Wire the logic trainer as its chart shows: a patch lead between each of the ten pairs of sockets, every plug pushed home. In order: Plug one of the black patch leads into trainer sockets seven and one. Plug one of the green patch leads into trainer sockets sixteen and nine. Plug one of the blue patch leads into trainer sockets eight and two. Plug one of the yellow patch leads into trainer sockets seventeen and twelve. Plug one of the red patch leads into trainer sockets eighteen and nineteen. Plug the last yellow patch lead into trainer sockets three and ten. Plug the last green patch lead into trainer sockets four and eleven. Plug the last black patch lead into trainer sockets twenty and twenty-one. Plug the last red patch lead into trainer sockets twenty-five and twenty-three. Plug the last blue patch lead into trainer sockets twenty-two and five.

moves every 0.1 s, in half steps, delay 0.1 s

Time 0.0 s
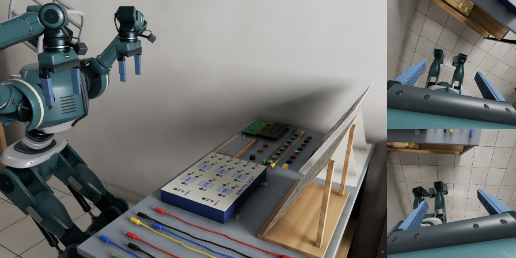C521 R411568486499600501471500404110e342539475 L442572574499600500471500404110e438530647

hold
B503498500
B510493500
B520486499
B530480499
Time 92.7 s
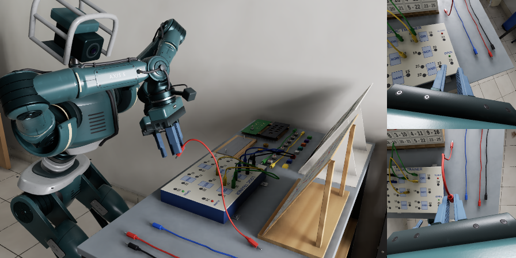C521 R493595460531594489466500406011e414547424 L482615497532577445413500450023e481533589

R575474441490486466500e493518486
R578472440490484468500e497520487
R578468438492484473500e504518491
R573470440495486480500e515516498
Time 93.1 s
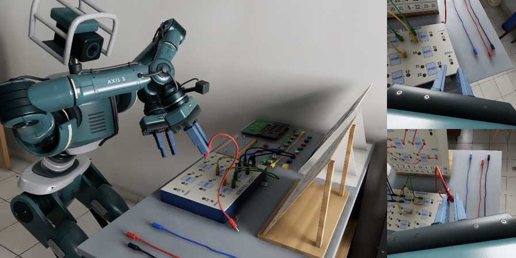C521 R510588447554583487477500403011e413550421 L482615497532577444413500450023e481533589

R566470445497486489500e522512502
R550452457499484496500e527500509
R533432469501484498500e523488516
R517434482500484500500
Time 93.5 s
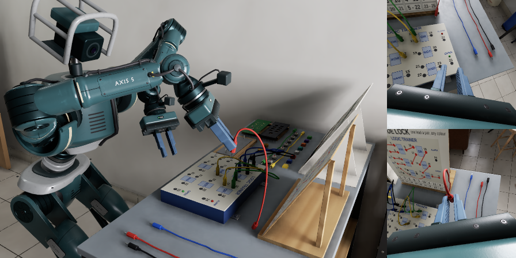C521 R523579436561579493489500401011e418552422 L482615497532577444413500450023e481533589

R505446489500484500500
R500446494500484500500
R499438496500484500500
R495428503500484500500
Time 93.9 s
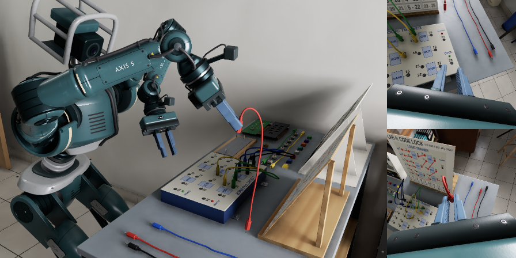C521 R525566434561579501501500400011e421550425 L482615497532577444413500450023e481533589

R492424508500486500500
R487440517498486499500
R483466525498484499500e494484507
R479486532500484500500e482492497
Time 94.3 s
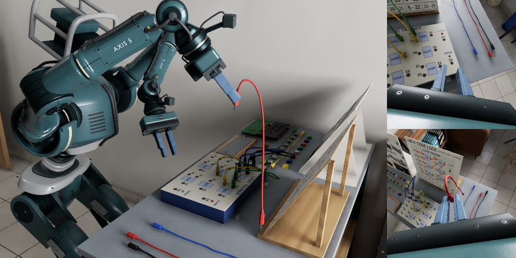C521 R523551436561579508513500401011e424546429 L482615497532577444413500450023e481533589

R473496539502484499500
R469500548500484500500
R467500557500484500500
R461500564500484500500
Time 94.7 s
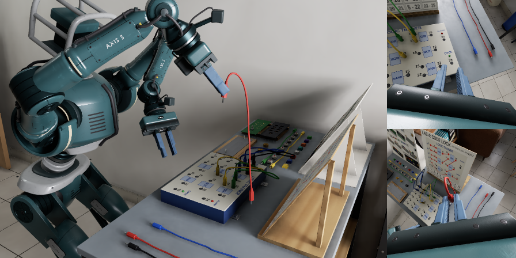C521 R516550446560579515525499403011e420545427 L482615497532577444413500450023e481533589

R457500571500484500500
R453498577502484501500e477494494
R452498581502484501500e478492498
R453500579500484500500e484494500
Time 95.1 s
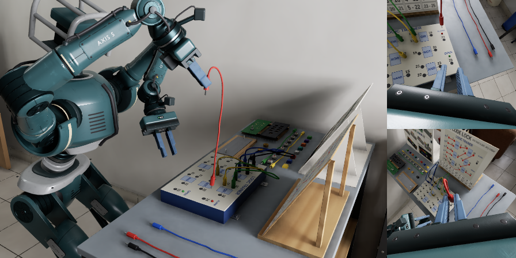C521 R506550462558579522537500407011e415545425 L482615497532577444413500450023e481533589

R456500575500484500500e490494499
R462498567502486501500e493492502
R466500559502490501500
R469502554500492500500
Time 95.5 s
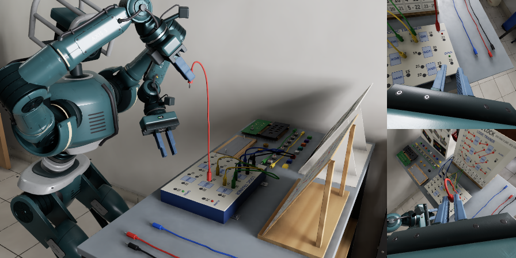C521 R497550478555579529546500411011e412544425 L482615497532577444413500450023e481533589

R473506547500494500500
R478520538
R481530532500498500500
R486536523
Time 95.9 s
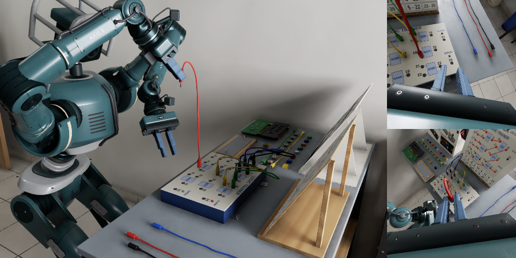C521 R491553487554579530549500413011e411543426 L482615497532577444413500450023e481533589

R492536516
R496530507
R499524502
R500516500
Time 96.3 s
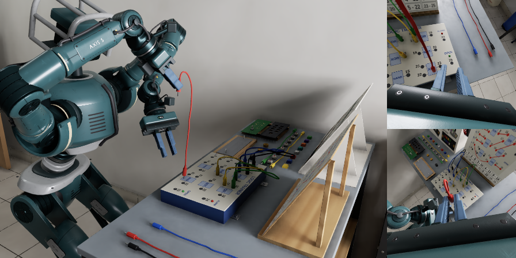C521 R489561490554579530550500413011e411545424 L482615497532577444413500450023e481533589

R500508500
Re496496501
hold
hold
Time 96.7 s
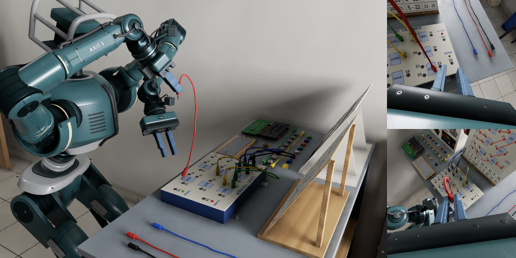C521 R490562490554579531550500413011e410546423 L482615497532577444413500450023e481533589

hold
hold
hold
hold
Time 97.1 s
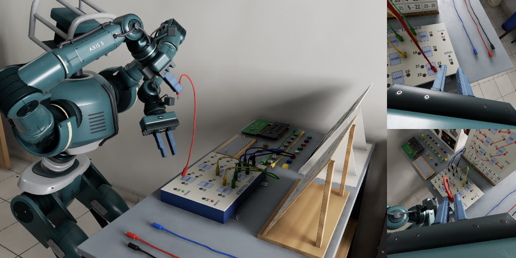C521 R489562490554579531550500413011e410545423 L482615497532577444413500450023e481533589

hold
hold
L508514517502500501511
L516528535505500503500
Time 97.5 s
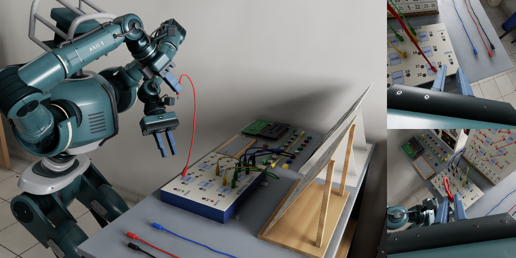C521 R489562490554579531550500413011e410545423 L482615497532577445413500450023e481533589

L521544545507500506500
L526554542509500504500
L529558524507500504500e523526500
L529554501505500503500
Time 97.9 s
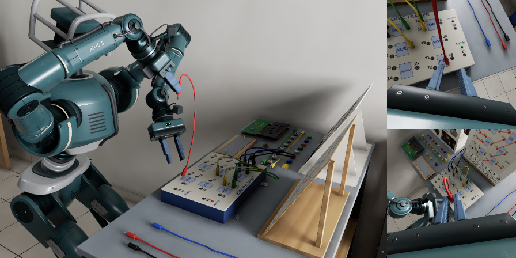C521 R489562490554579531550500413011e410545423 L487625506529581449413500450034e485538594

L525536484
L519520476
L510506484
L503502495
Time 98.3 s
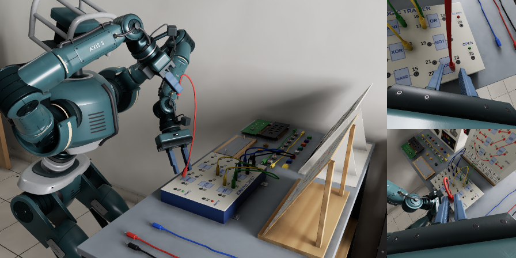C521 R489562490554579531550500413011e410545423 L492632503528582450413500450034e489543589

hold
hold
L500498500500500500467
hold
hold
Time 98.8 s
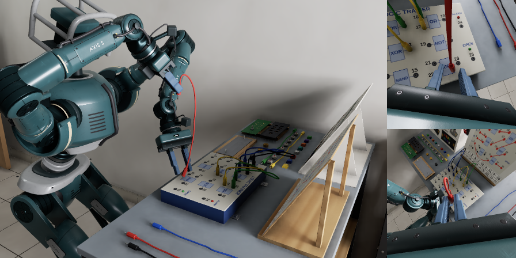C521 R489562490554579531550500413011e410545423 L492632502528582450413500450029e489543589

hold
hold
hold
R502504499 L500500500
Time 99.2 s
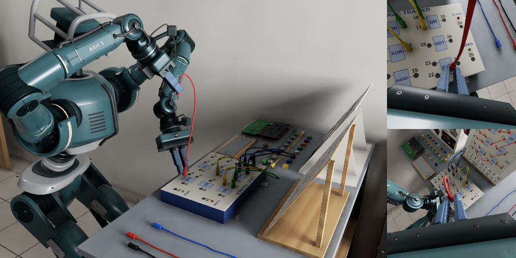C521 R489562490554579531550500413011e410545423 L492632502528582450413500450011e489543589

R512522493501504498500 L504492499
R524544488501508498500 L511484499499500498500
R536562482503510497500 L521480497495500497500
R545574479503512495500e507522489 L533482494493500496500
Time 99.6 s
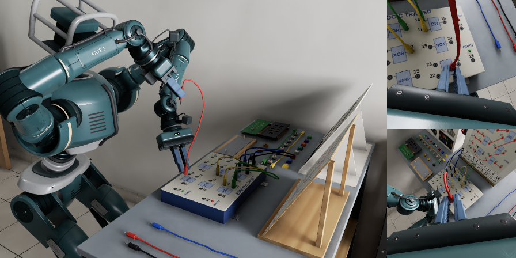C521 R492567489555578529547500412011e411547422 L493630502529582450413500450011e489542590

R547580479502514494500 L543486493491500494500
R545582479502516494500 L548490492489500493500
R545584479502518494500 L549494494487500493500e512518518
R544584480502516494500 L547498494489500493500
